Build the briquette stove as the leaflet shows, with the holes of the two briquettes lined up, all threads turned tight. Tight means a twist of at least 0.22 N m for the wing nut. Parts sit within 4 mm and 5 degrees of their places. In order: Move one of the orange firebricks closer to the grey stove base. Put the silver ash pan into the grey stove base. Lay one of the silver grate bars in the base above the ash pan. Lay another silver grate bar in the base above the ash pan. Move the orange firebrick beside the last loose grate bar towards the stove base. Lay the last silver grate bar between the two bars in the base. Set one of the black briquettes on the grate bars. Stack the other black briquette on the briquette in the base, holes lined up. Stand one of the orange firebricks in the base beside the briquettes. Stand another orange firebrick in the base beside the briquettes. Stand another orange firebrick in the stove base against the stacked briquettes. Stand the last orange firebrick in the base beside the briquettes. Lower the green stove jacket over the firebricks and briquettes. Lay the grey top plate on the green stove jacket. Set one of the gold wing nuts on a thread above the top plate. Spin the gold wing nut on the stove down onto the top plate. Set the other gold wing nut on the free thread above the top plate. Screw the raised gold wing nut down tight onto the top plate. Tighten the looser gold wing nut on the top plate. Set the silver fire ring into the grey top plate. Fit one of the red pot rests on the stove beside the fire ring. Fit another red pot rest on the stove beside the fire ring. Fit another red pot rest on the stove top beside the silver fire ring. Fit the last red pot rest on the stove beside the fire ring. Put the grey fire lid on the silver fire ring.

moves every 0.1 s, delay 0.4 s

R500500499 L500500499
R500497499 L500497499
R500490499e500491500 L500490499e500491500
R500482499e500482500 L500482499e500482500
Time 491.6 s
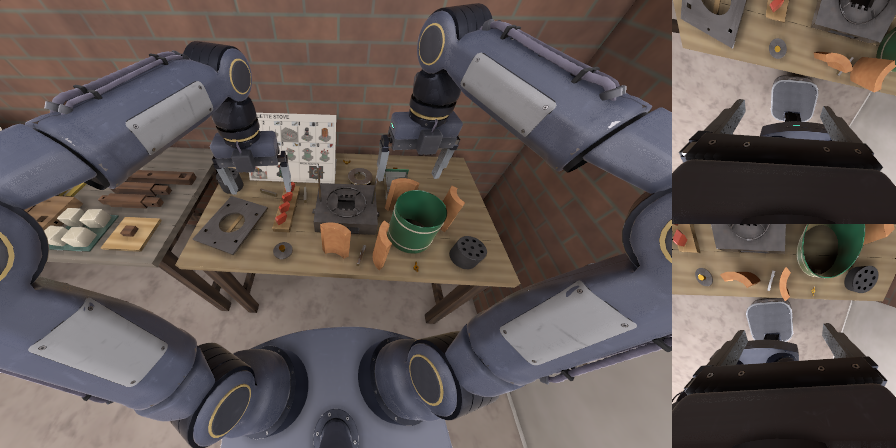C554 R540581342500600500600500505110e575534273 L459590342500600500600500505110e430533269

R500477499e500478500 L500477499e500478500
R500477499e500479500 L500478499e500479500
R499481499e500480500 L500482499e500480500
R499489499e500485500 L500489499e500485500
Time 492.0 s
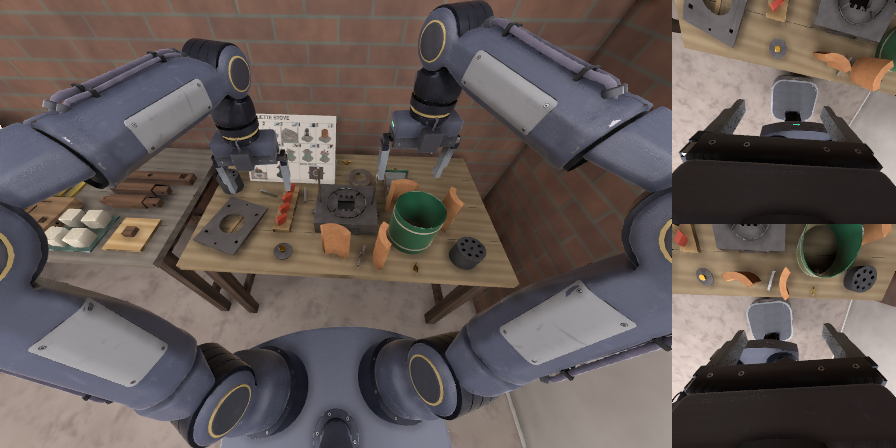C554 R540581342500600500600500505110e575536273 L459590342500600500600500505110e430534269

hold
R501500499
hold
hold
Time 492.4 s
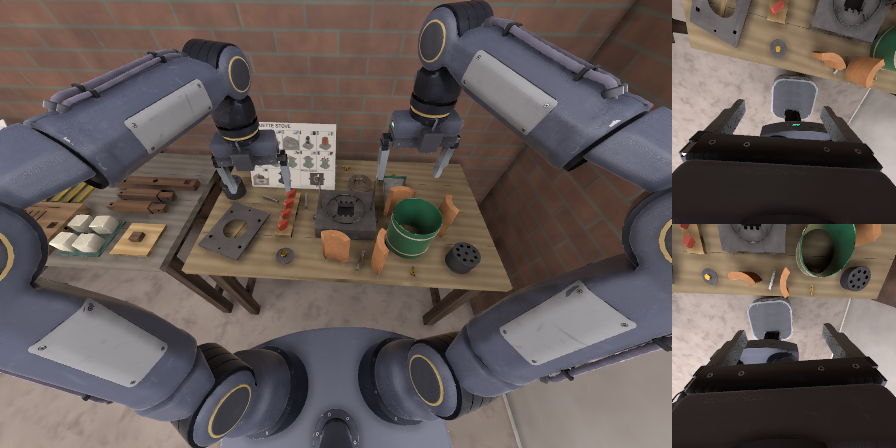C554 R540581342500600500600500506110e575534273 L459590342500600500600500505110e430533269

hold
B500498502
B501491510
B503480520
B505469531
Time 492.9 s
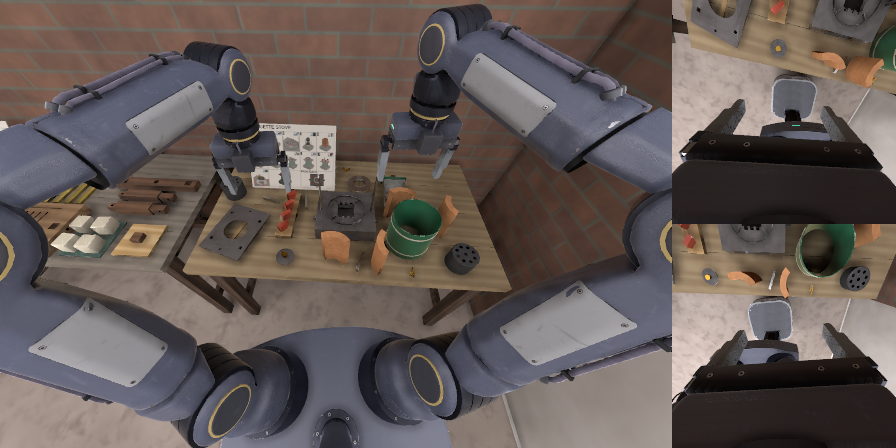C554 R540581342500600500600500505110e575534273 L459590342500600500600500505110e430533269

B506461540
B508453549
B510446556
B511441561
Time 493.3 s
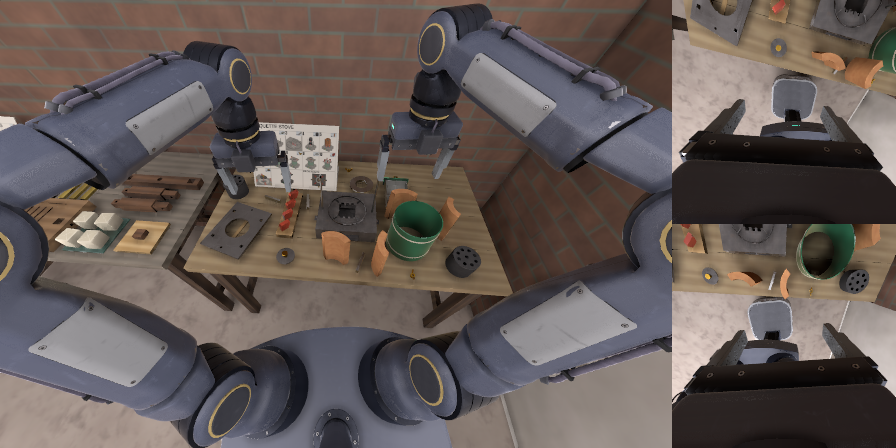C554 R540581342500600500600500505110e577534274 L459590342500600500600500505110e432533269

B512437565
B512436566
B512435568
B512436567
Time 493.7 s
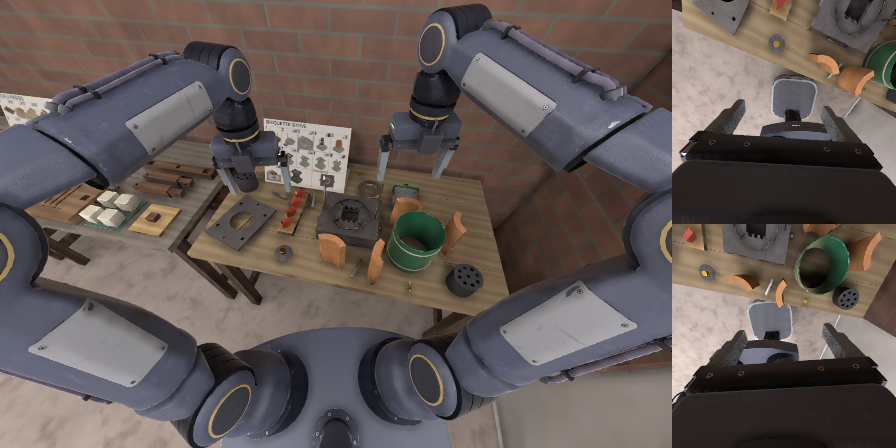C554 R540581342500600500600500505110e578534276 L459590342500600500600500505110e433533268

B512439563
B511442560
B509449553
B507456546
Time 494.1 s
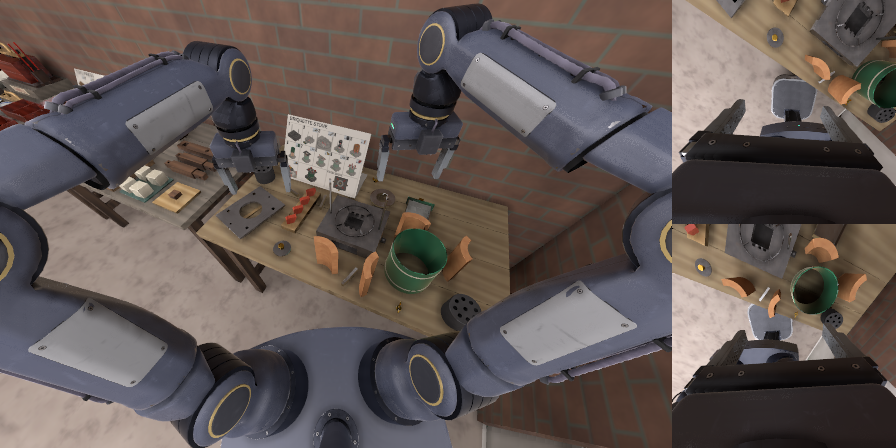C554 R540581342500600500600500505110e575534273 L459590342500600500600500505110e430533269

B506465537
B504474527
B502483517
B501493507
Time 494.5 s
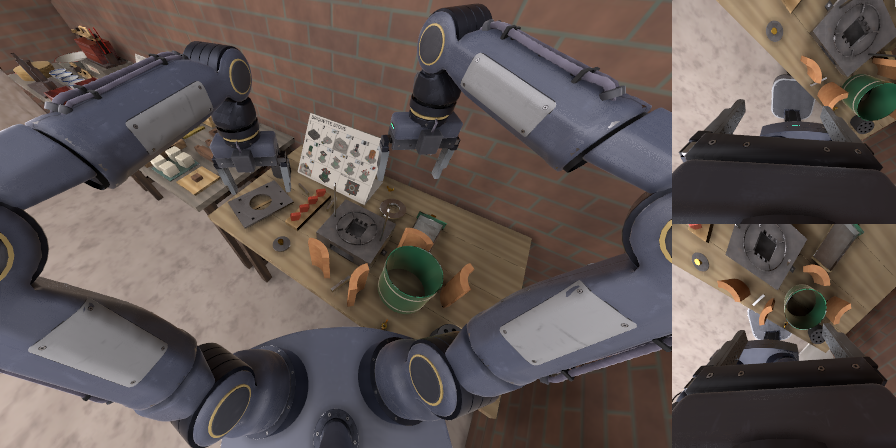C554 R540581342500600500600500505110e576534275 L459590342500600500600500505110e431533269

hold
hold
hold
hold
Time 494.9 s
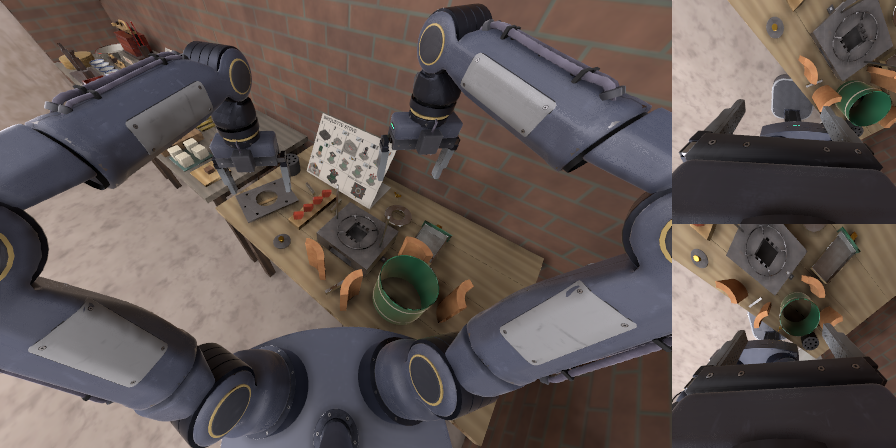C554 R540581342500600500600500506110e574534273 L459590342500600500600500505110e430533269

hold
R508508501500503500500 L506513500500496500460
R517518502500506500500 L513529502500492500460
R527528504500510500500 L520543503500489500460
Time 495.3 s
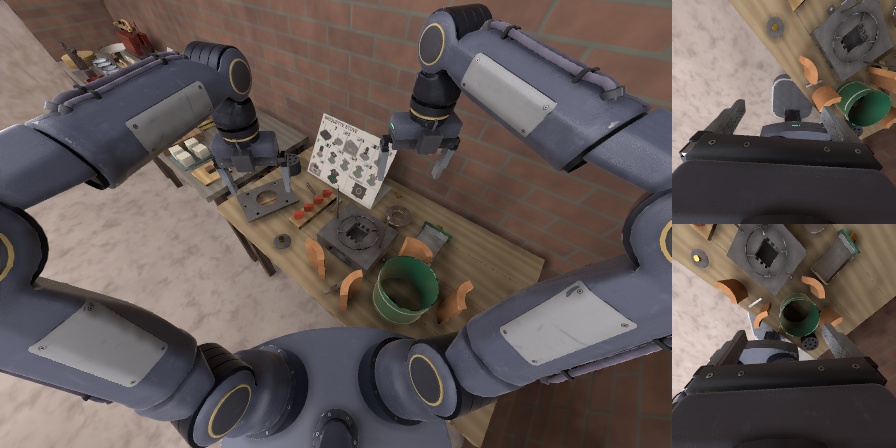C554 R540581342500600500600500505110e575534273 L459590342500600500600500505110e430533269

R533534506500512500500 L523550503500486500460
R536538506500513500500 L525555503500485500460
R538539506501514500500 L527558504501484500467
R538539506501514500500 L527557504501484500500
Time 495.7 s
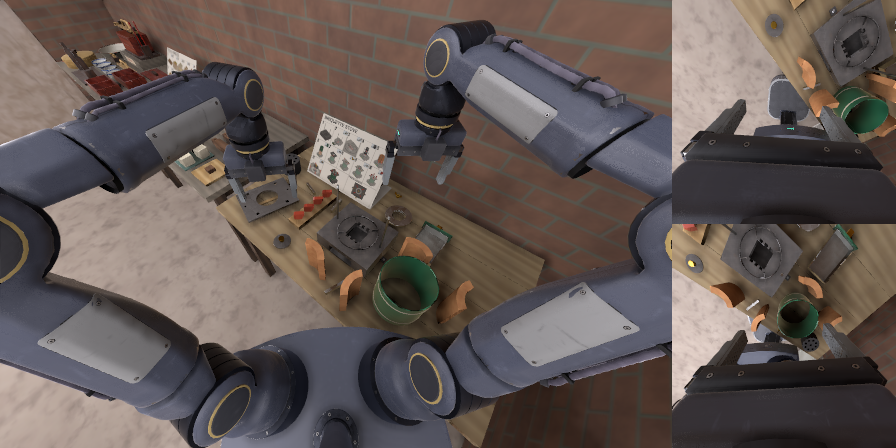C554 R547589343500600500600500497110e576534271 L464602343500600500599500516093e432533273

R538540506500514499500 L526557504500485499500
R536539506500514499500 L525556504500485499500
R533535506500513500500 L523553503501486500500
R529530505500511500500 L517545502501491500500
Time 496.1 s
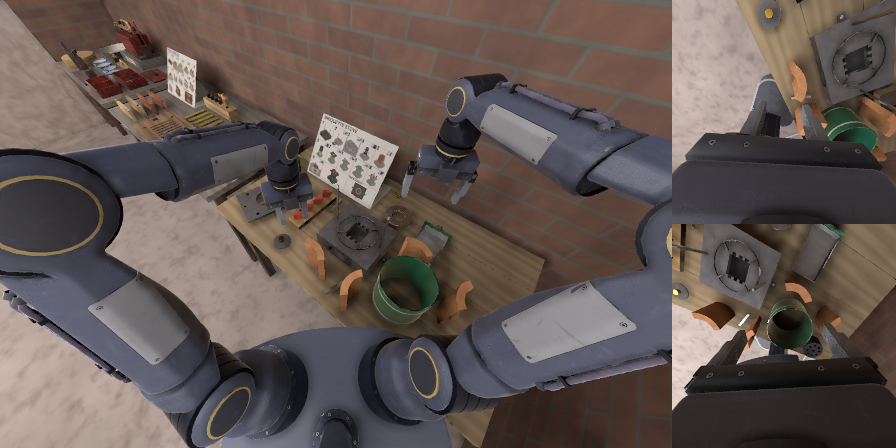C554 R561604346499600500598501479110e577535270 L474624344500600500593500536046e438535280

R521521503501508500500 L507533501501496499500
R510511501 L502518500500498499500
R503503499500501499500 L501506499
hold
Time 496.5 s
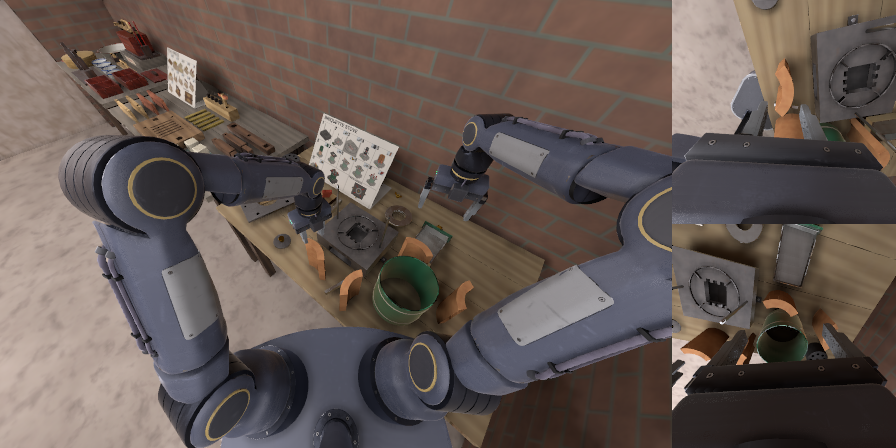C554 R577621349500600499591500458110e579537275 L485650346499600500583501555046e452542295

hold
hold
hold
hold
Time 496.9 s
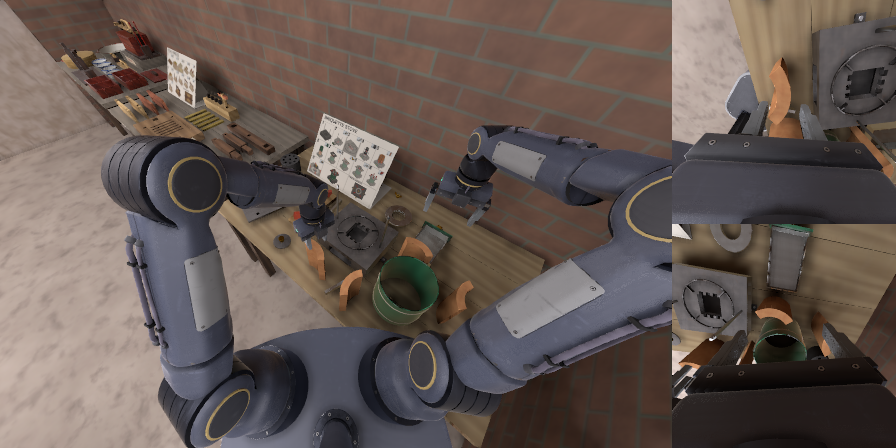C554 R580625349500600500589500455110e580537276 L486655346500600500582500557046e454543298

R499499499 L499499499
hold
R499499499
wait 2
L499508499
L499516499
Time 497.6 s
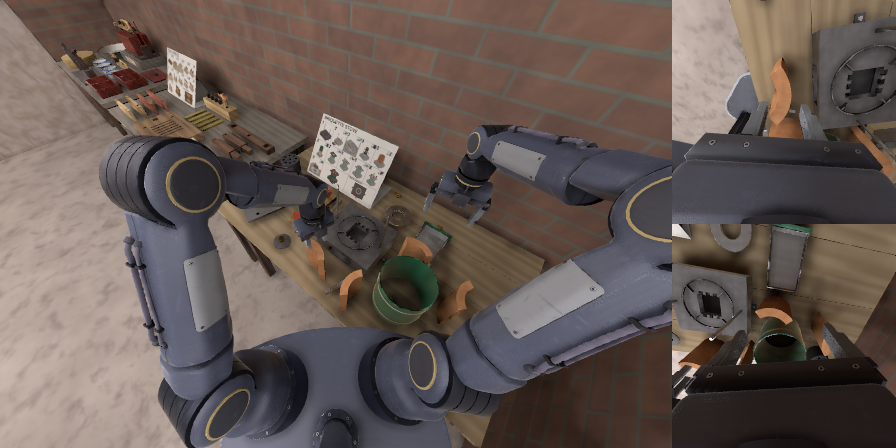C554 R580624349500600500589499455110e580537276 L486654346500600500582500557046e453543298

L499520500
L499518500501500501500
L499511499
hold
hold
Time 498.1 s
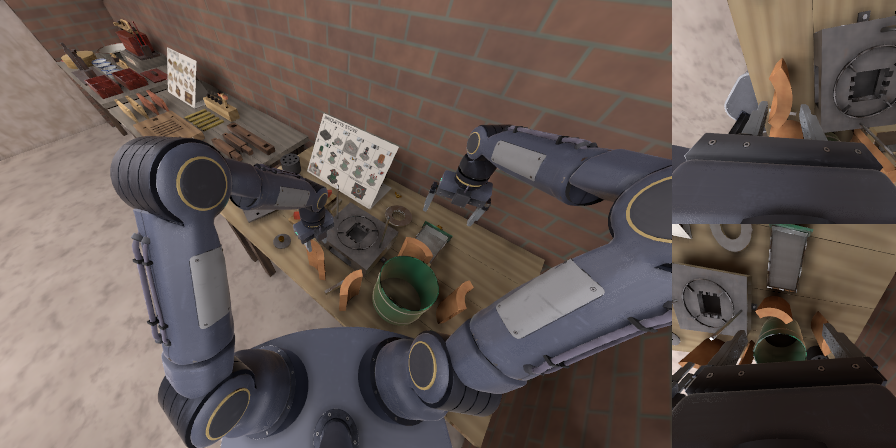C554 R580624349500600500589500455110e580537276 L486660346500600500582500557046e455545301

L499500500500500500460
L499500500500500500460
L500499499500500500460
L500499499
L500500499500500500462
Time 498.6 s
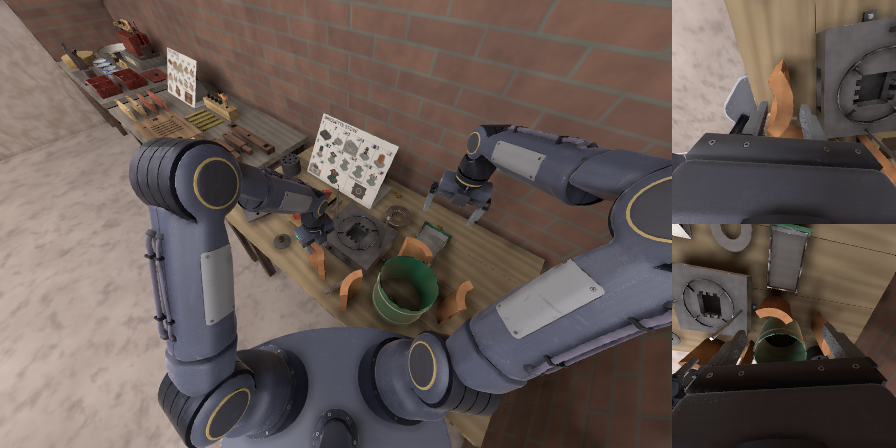C554 R580624349500600500589500455110e580537276 L485663346499600500582500557046e456547302

hold
hold
hold
hold
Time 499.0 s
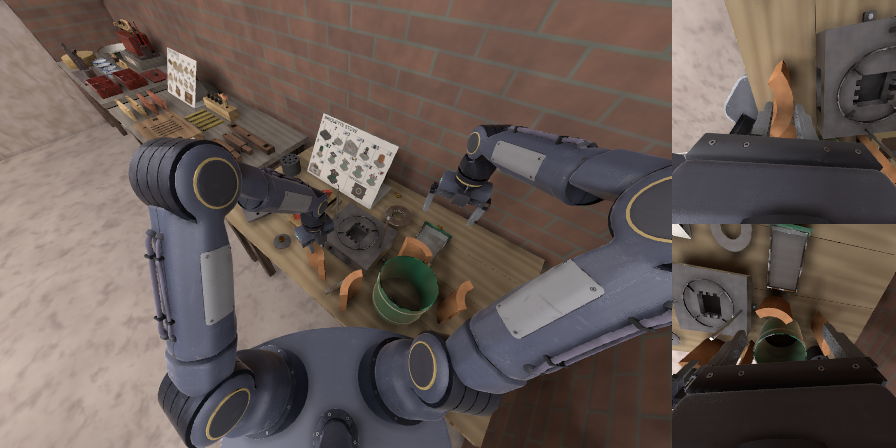C554 R580624349500600500589500455110e580537276 L485663346499600500582500557025e456547302

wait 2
L499489499
L498478501
L494471514
L488471527
L482482539
